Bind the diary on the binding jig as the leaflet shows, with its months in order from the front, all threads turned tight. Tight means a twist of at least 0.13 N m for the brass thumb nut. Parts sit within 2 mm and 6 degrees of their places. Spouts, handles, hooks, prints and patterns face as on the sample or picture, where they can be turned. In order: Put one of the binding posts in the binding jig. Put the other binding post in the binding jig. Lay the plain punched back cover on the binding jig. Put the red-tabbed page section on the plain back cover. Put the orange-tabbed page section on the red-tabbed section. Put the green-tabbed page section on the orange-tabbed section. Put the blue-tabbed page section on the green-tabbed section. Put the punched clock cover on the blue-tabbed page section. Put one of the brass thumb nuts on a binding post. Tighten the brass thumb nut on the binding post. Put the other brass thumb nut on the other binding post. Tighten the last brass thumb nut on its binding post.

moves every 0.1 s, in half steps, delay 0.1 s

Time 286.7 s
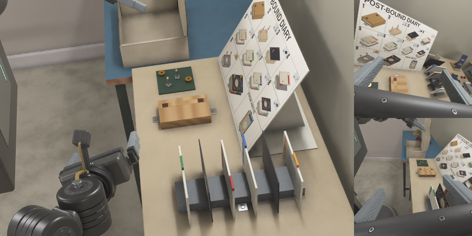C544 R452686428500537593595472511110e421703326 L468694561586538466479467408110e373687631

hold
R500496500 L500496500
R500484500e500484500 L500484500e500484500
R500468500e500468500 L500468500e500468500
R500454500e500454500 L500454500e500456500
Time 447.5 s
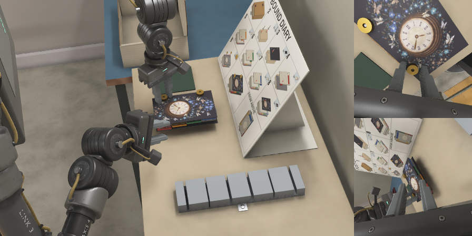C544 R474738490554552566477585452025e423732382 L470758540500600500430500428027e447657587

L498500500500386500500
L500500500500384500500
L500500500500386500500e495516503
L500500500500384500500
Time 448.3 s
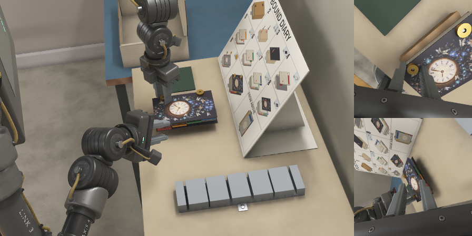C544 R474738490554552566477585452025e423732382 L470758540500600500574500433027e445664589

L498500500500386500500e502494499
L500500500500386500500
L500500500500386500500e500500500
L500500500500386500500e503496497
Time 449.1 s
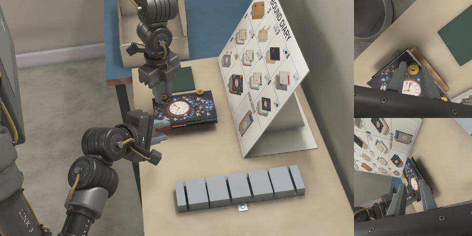C544 R474738489554552566477585452025e423732382 L470758540500600500565499576027e445663589

L500500500500386500500e502496499
L500498500500386500500
L500498498500396500500
L498500500500434500500e495508505
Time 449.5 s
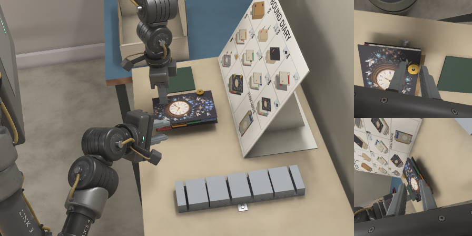C544 R474738490554552566477585452025e423733382 L470758540500600500492500600027e445664589

L498500501500474500500
L500500502
L500500500500500500473
hold
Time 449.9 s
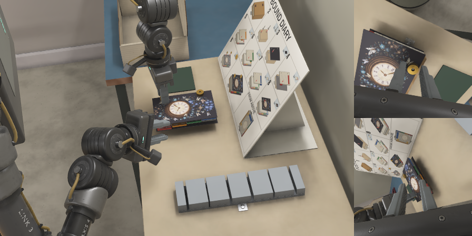C544 R474738490554552566477585452025e423732382 L470758540500600500472500596026e444665589

hold
hold
L500500500500510500500
L500500500500548500500
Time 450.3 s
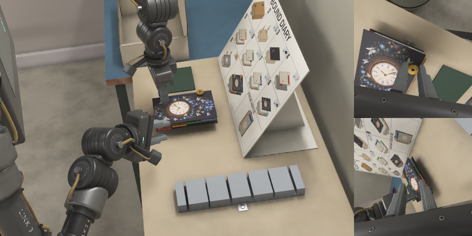C544 R474738490554552566477585452025e423732382 L470758540500600500474500597019e444665589

L500500500500588500500
L500500500500610500500e507480496
L500500498500614500500
L500500498502616500500e511474490
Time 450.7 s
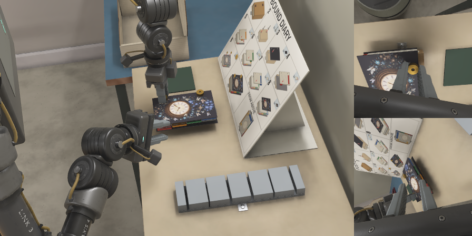C544 R474738490554552566477585452025e423732382 L470758540500600500541500591019e445661589

L500500498502614500500
L500500498500614500500
L500500498500614500500e508474492
L500500498500616500500
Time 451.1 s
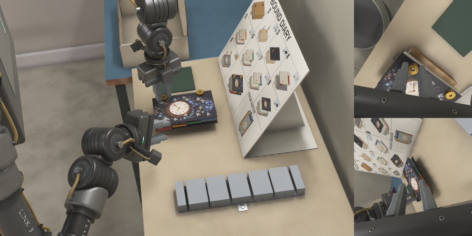C544 R474738490554552566477585452025e423732382 L470758540500600500594500534019e447657587

L500502498500614500500
L500502498500614500500
L500502498498614500500e506478491
L500502498498616500500
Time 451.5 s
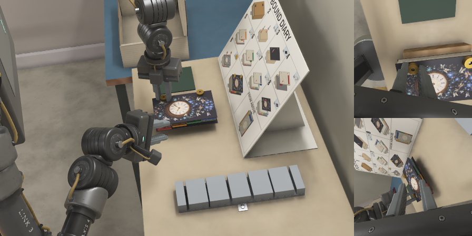C544 R474738490554552566477585452025e423732382 L470758540500600500590500457019e449652585

L499502498500614500500e503488495
L499502498500614500500
L499502498500616500500e500500500
L499502498500616500500e497506505
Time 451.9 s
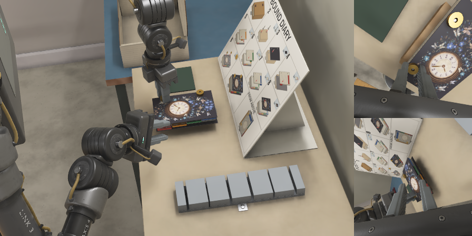C544 R474738490554552566477585452025e423733382 L470758540500600501531501405019e450650583

L499502498500614500500
L499502498500616500500e497504505
L499502498500616500500
L498502500500614502500e497504505
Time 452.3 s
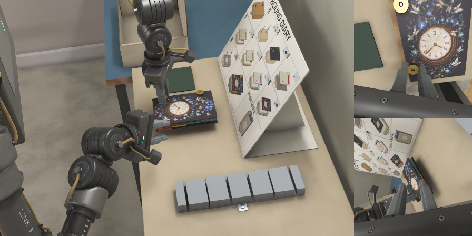C544 R474738490554552566477585452025e423732382 L470758540501600500454501411019e450650584

L498502500500614502500
L498502500500616502500e497510505
L498502500500616502500
L500502500500616502500e500504500
